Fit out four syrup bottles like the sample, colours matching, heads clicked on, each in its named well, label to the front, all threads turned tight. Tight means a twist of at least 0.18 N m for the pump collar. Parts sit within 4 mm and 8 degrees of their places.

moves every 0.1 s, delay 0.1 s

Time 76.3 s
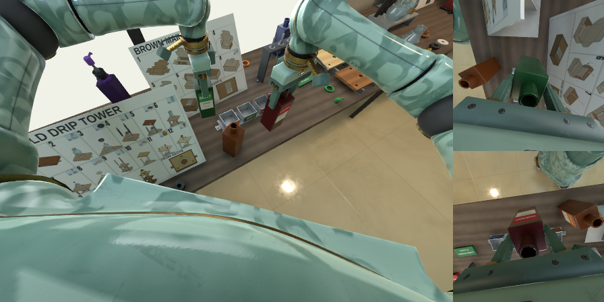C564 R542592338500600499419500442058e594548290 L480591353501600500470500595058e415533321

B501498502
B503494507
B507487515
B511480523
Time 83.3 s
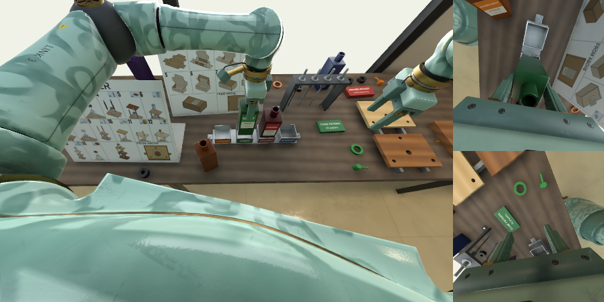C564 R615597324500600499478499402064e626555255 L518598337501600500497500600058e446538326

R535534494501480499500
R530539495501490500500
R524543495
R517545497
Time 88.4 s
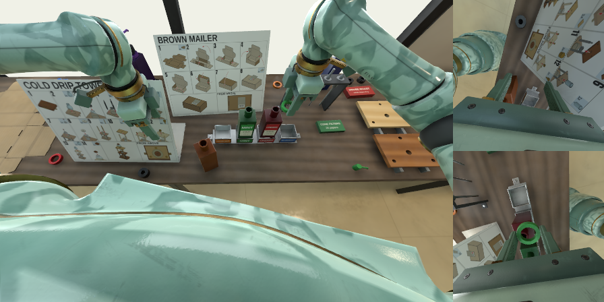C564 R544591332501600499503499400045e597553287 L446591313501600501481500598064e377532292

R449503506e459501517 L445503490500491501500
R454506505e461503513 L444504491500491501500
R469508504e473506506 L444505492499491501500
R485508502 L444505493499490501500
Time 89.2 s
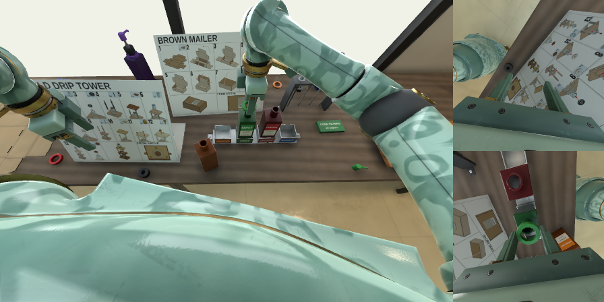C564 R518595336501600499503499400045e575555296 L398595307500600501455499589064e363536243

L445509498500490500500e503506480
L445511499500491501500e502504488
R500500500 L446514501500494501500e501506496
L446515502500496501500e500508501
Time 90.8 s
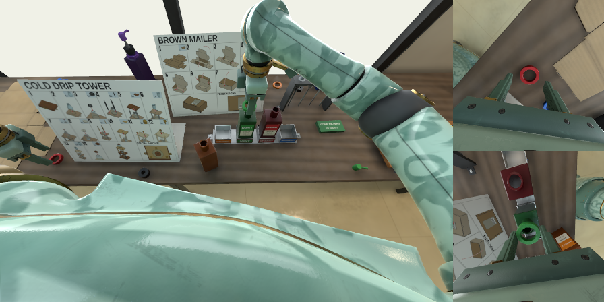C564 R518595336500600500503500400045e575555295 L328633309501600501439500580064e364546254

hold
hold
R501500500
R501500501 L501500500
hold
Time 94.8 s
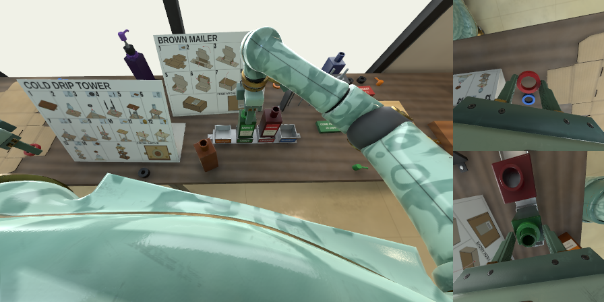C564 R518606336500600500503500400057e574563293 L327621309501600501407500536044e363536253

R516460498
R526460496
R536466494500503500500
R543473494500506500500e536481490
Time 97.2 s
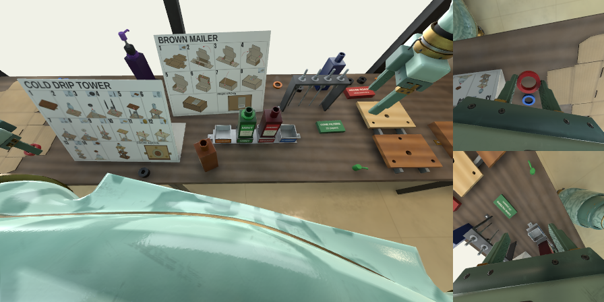C564 R598577326500600500463500407080e626542262 L328621309501600501407500536044e363536253

B500470539
B501463549
B502456558
B502450565
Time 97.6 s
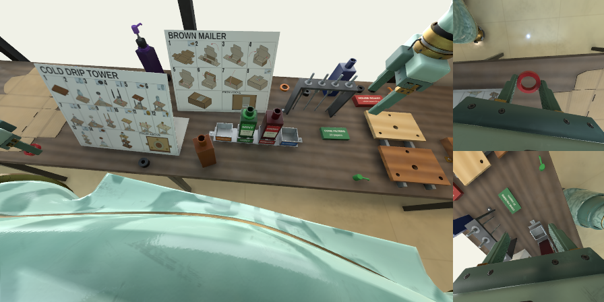C564 R598577326500600500463500407080e626542263 L327621310501600501407500536044e363536254

B502447570
B503444574
B503443576
B503443576
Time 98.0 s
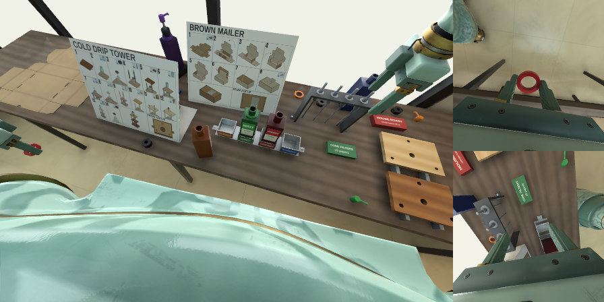C564 R598577326500600500463500407080e626542263 L327621310501600501407500536044e363536254

B502444574
L500500500 B502447570
B502451564
B502457557
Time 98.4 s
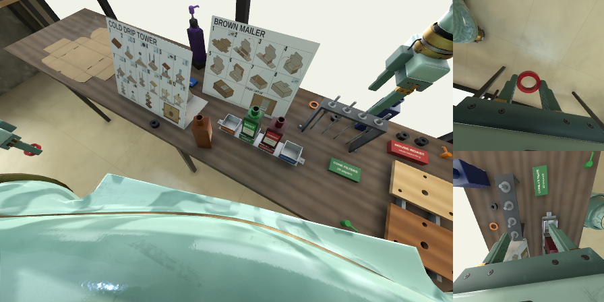C564 R598577326500600500463500407080e625542263 L327621310501600502407500536044e363536254

B501463549
B500471539
B500479528
B500487516
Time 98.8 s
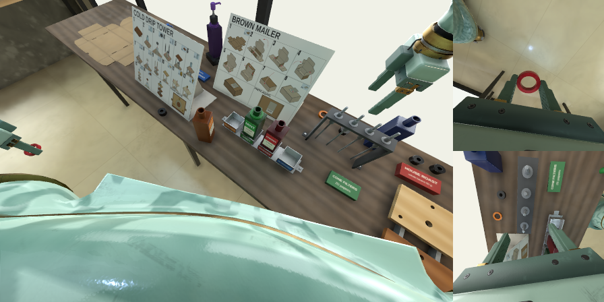C564 R597577326500600500463500407080e625542263 L327621309500600502407500536044e363536254

hold
hold
hold
hold
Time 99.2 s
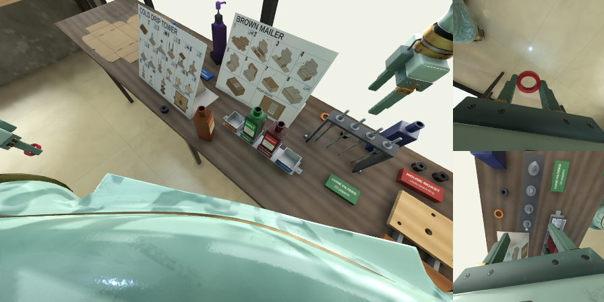C564 R598577326500600500463500407080e625542263 L327621309501600502407500536044e363536253

hold
hold
hold
R518499499500502500500 L508484500
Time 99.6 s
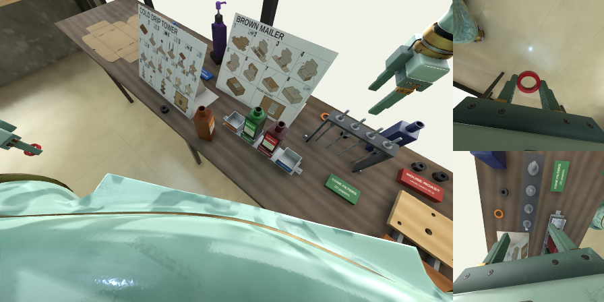C564 R598577326500600500463500407080e626542263 L327621309501600501407500536044e363536254

R538500498500505500500 L518468501
R550501496500507500500 L529465500
R554501497500507500500 L539469501
R553502498500507500500 L544476503
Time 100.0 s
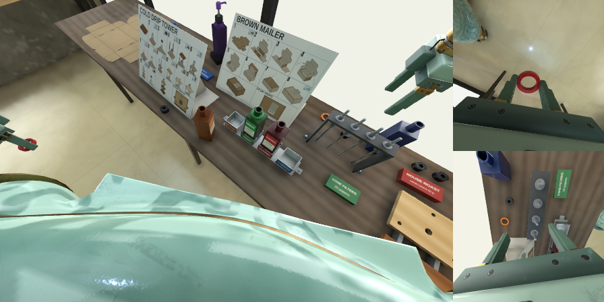C564 R611577326500600500457500410080e628542258 L335610310500600502407500536044e363533246

R553505498500507499500 L548481503e501494488
R553509497500508499500 L551483502e501496491
R552514497500508499500 L552485502e501495496
R549522498501507499500 L553488503500501499500e500496502
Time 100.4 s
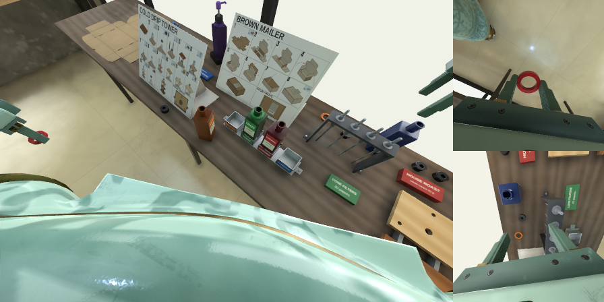C564 R635579325500600499447499415080e629543255 L355601311500600501407499536044e363530240

R542528499501507499500 L552490503500503499500e499498505
R528531499500505499500 L552491503500505499500e499499510
R514531499 L553492502499506499500
R506519501500501499500 L554493503499507499500
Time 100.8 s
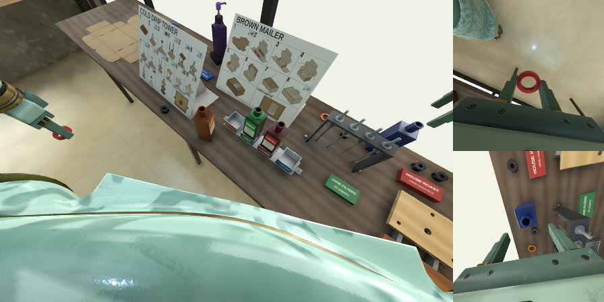C564 R653591324499600499439499421080e627547258 L378597313500600502408499540044e363529243

R502505501 L554494503500508499500
L553495502500509499500
L553495502500509499500
L553495503500509500500
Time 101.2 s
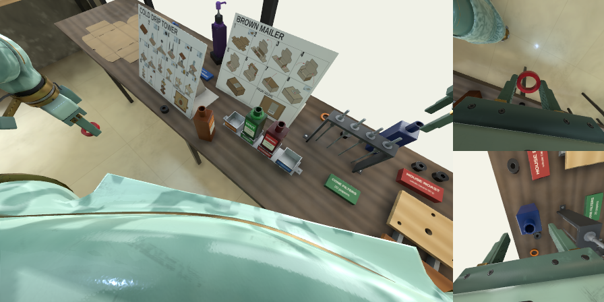C564 R655596324500600499438500421080e627549258 L402594314500600501414499551044e363529253

L553496503500510500500
L552496503500509499500
L552496502500509499500
L553497502499509499500e524512553
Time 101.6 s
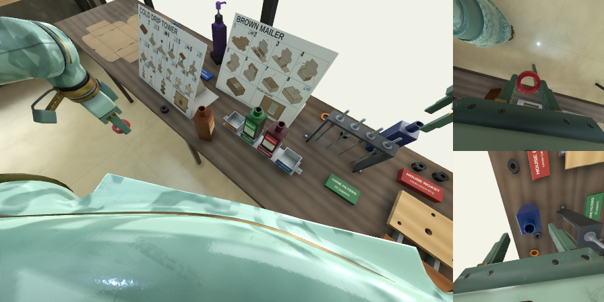C564 R655596324500600499438500421080e627549258 L425592316500600501422499562044e367534273

L553497503500509500500
L552497503500509500500
L553498502500509499500
L552498502500509499500
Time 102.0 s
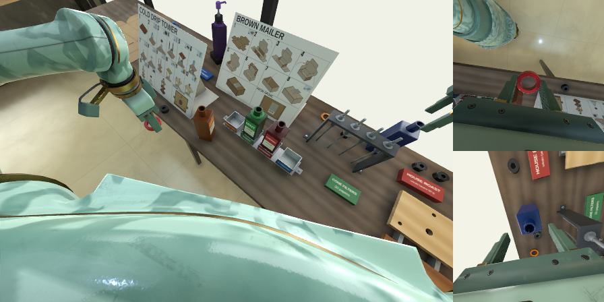C564 R655596324500600499438500421080e627549258 L449591317500600501431499573044e380539297

R500500499 L553498502500509499500
L553498502500508499500
L553499502500506500500
L553499503500505500500
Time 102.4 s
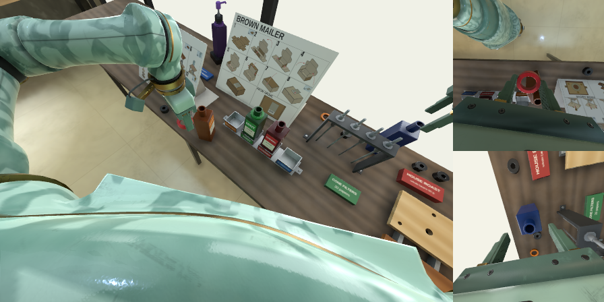C564 R655596324500600499438500421080e627549258 L472590318500600500441500581044e400540315

L553499503500505499500
L552499503500505499500e551504514
L552499503500504499500e551505510
L552500502e550503506
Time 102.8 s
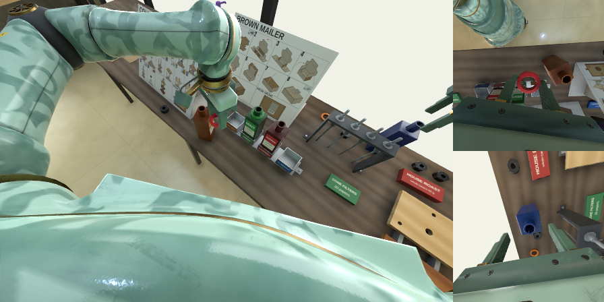C564 R655596324500600499438500421080e627549258 L499590320499600499449500586044e430540325

L553500503e551502502
L553501504501500499500
L552502503
L551503503
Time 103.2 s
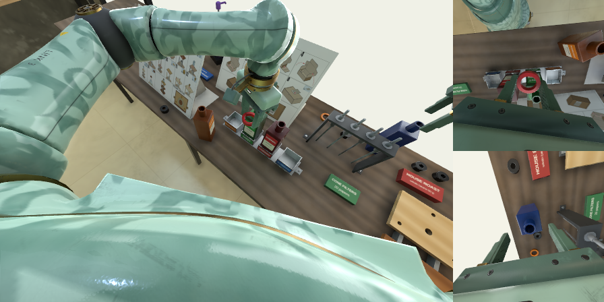C564 R655596324500600499438500421080e627549258 L520590321499600499449500586044e448540326

L547505503
L536507503
L522508502
L509505502
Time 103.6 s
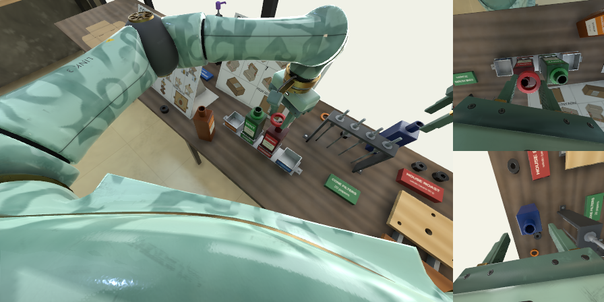C564 R655596324500600499438500421080e627549258 L540592322499600499449500586044e468541321

hold
hold
L500500500500500499500
L500500500
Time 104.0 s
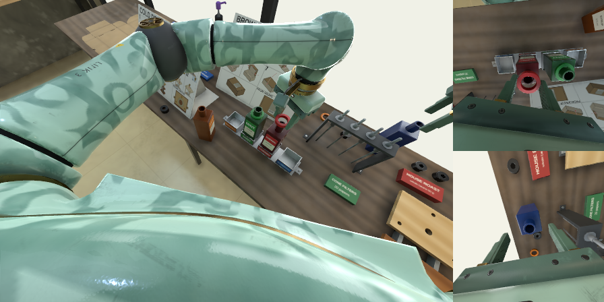C564 R655596324500600499438500421080e627549258 L542594322500600500449500586044e470542320

R499502500
R499516499501500500500 L501502501
R499531498 L503505501e503507498
R499534498 L502506500e502509498
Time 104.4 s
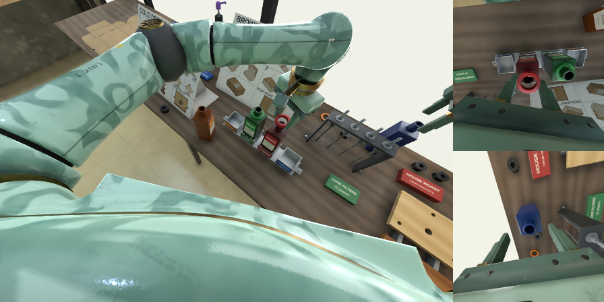C564 R655599324500600500439500421080e627550257 L543594323501600499449501586044e470543320

R499530500 L500506500
R499521500 L499506500
R500511499 L499506499
R500504499 L500506499
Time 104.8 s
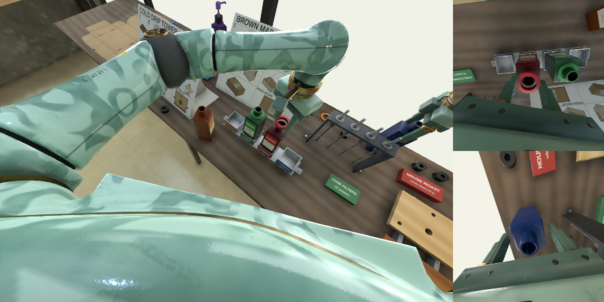C564 R654612324500600500438500421080e625556257 L543597323501600499449501586044e471546319

R500501500 L500506500
L500504500
hold
hold
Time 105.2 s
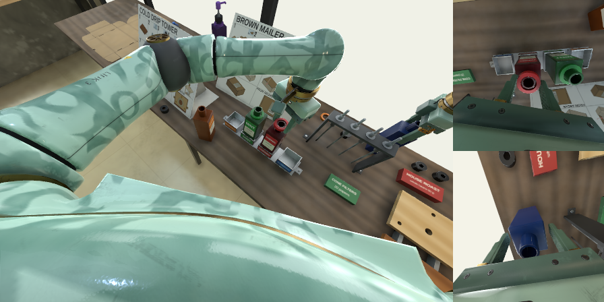C564 R654614324500600500439500421080e625556257 L543600323501600499449501586044e471548319

R500499499500500500470
hold
hold
hold
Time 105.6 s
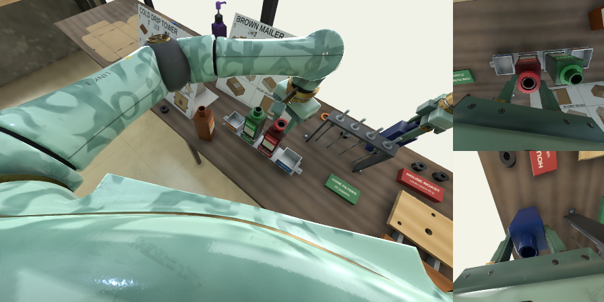C564 R654613324500600500439500421057e625556257 L543600323501600499449501586044e471548319

hold
hold
R499480500500492500490 L499507499
R498460500500483500500 L499514499
R496446500501476500500 L499513499
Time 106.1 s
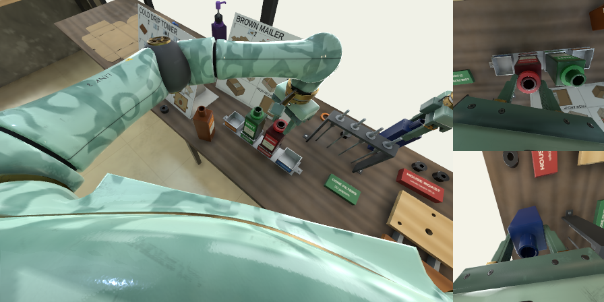C564 R654609324500600500445500416058e625555257 L543602323500600499449501586044e470548319

R493442499501470500500 L499508499
R489442498500467500500 L499504499
R485444497500467500500 L499501499500500500513
R480446497501467500500
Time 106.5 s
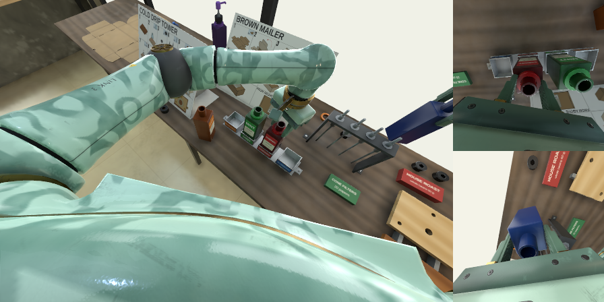C564 R650585323500600499488499401058e628547257 L543605323500600499449501586044e471551318

R475449497502467500500 L499500500
R468453496501467500500e505474493
R462458494501467500500e506468491 L499497500
R457465492501468500500e505470489 L497484500
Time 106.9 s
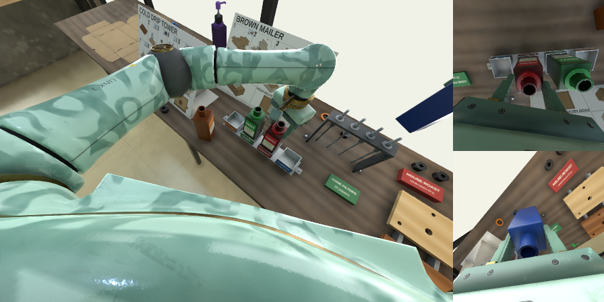C564 R638566321500600499537499407058e630538255 L543605323500600499449501586057e471551318

R452471491501468500500e502475493 L494470500
R448476491500467500500e500478496 L487469502
R446483491500467500500e499479498 L479477504
R445491491500467500500e498486502 L468486508500495500500
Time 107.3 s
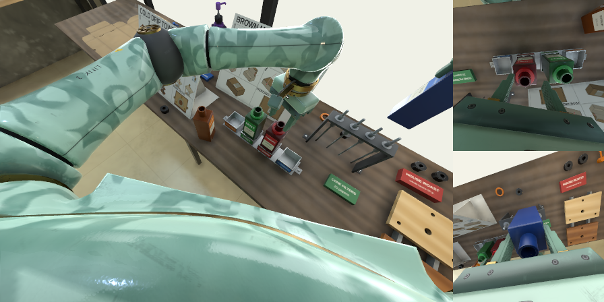C564 R617556317500600499576499435058e631527252 L539594324501600500449501586057e468544321

R445495491500467501500e497495506 L458490511500488500523
R444500490500467501500e495501512 L451496512500480500500
R445503490500467500500e493502516 L449499512500473500500
R447510490500467500500e492506518 L448500512500470500500
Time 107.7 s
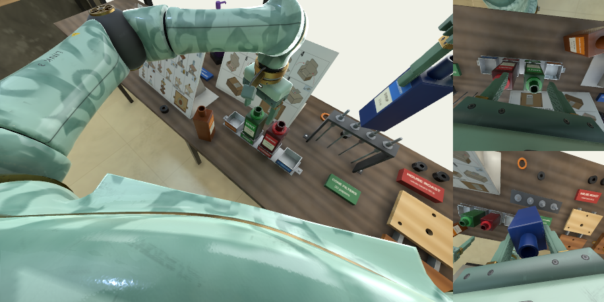C564 R594555313500600500598500480058e630524254 L520591328501600500431501572080e451541325

R449516491500468500500 L448501512499470500500
R453524491500467500500 L448502513499472501500
R457530492500467501500 L448502513500477501500
R464537493499467501500 L449503512500486500500e453503489
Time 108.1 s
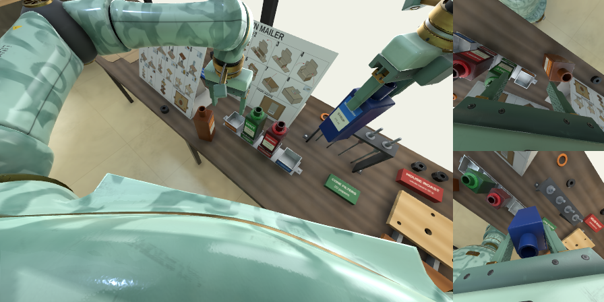C564 R573566309500600500596500529058e626530263 L498592334501600500407501537080e428538325

R471542494499468500500 L453504511500495500500
R478547495500470500500 L464506509
R485548496500474500500 L477507506
R492544497500485500500 L489505502
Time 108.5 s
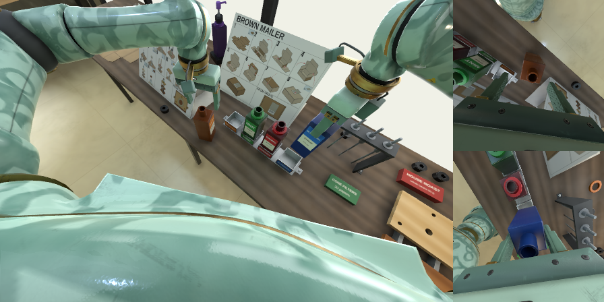C564 R561586307500600500572500569058e620547269 L480594338502600501404501529080e410539320

R496537498500495500500
R498520499e495521495
R499504499e497509498
Re499500500
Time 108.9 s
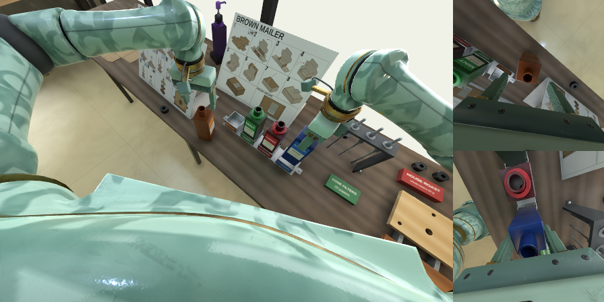C564 R560599307500600499566500575058e616563267 L478595339501600501404501529080e408540319

hold
R500498500 L500502499
R500503500 L500517499500499501500
R500508499 L501532499499499501500
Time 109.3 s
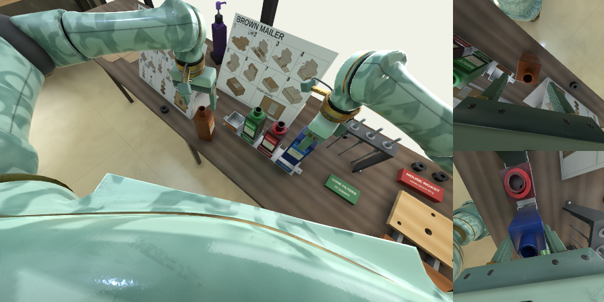C564 R560600307500600500566500575058e616563266 L478598339500600501404500528080e408542319

R500510499 L501535500
R500511499 L500530500
R500515499 L499520499
R500519499 L499511499
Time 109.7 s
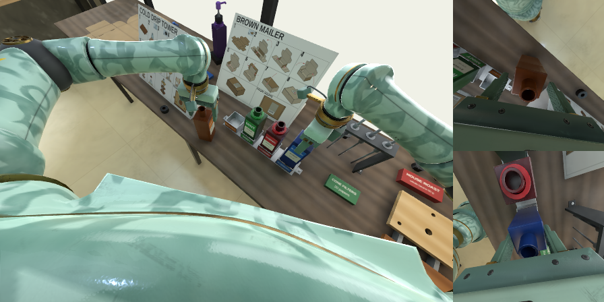C564 R560606307500600500566500575058e616567265 L478611339500600499404500528080e409548318

R500516499 L500504499
R499510499 L500501499
R499504499
hold
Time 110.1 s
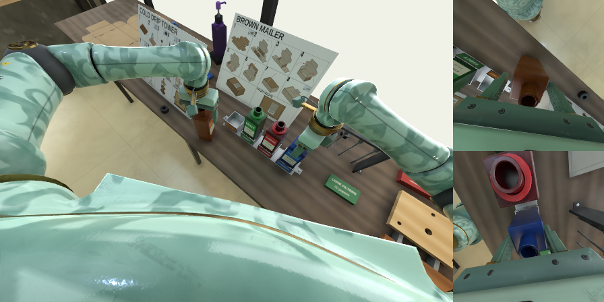C564 R559613307500600500566500575058e614573262 L478613339500600500404500528080e409550318

hold
L500499499500500500470
hold
hold
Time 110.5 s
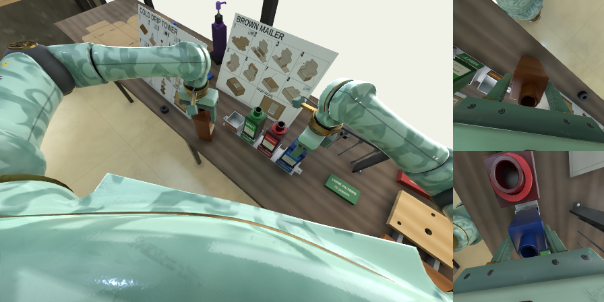C564 R559613307500600499566500575058e614573262 L478613339500600500404500528057e409550318

R500499500500500500500
hold
hold
L500499500500500500490
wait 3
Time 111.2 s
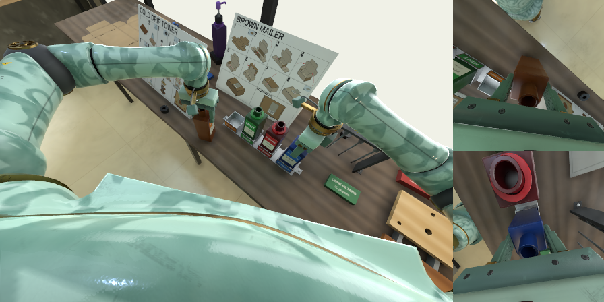C564 R560613307500600499566501575058e614573262 L478613339500600500404500528058e410550318

hold
R500501499500500500512 L500486500501507500500
L500472500501516500500
L502464501500524499500
R500496499 L504462501500530499500
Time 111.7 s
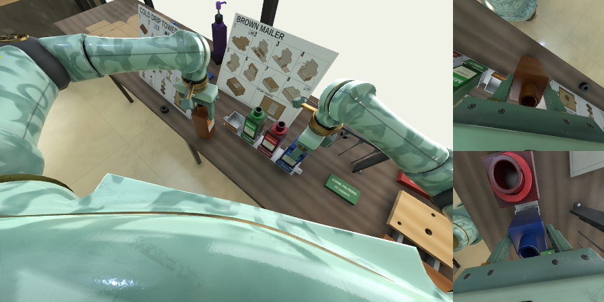C564 R560613307500600499566501575070e614573262 L478606339500600500410500544058e409547318

R500482500500502500500 L507463502501533500500e505489504
R501467500500505500500 L510465503501534500500
R504458502500513500500 L514468505500533500500
R508454505500521500500 L518470508500533500500
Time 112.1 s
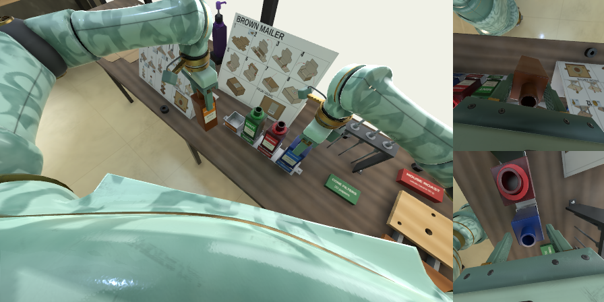C564 R560603307500600499571501571070e616567264 L481591340500600500443500582058e411542320

R516458510500524500500 L522478510501533500500
R524464515500525500460 L526484511501533499500
R532475521500525500460 L529491511500533500500
R538485525500525500473 L530497512500533500500
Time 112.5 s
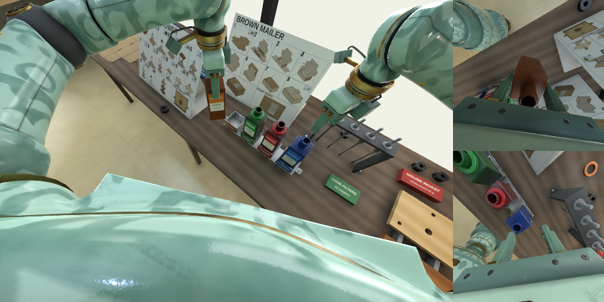C564 R568586313500600500592500540040e621550267 L492583345500600500490500600058e422539324

R541493526500525500500 L530504512500533500500
R540499526500524499500 L527509512501533500500e532522500
R537504524500522499500 L522516510501533500500e528527497
R532507521501517499500 L518522507500531500500
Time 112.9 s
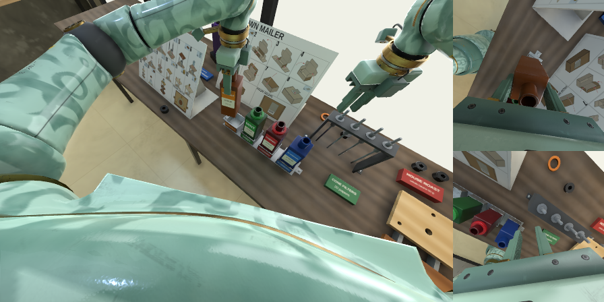C564 R588584326499600499600501499028e623545266 L505588351500600500546500589058e440549325

R521508514501509499500e497509502 L511525504500523500500
R510508506 L506524501500513500500
R503505501 L501514500500505500500
L499503499
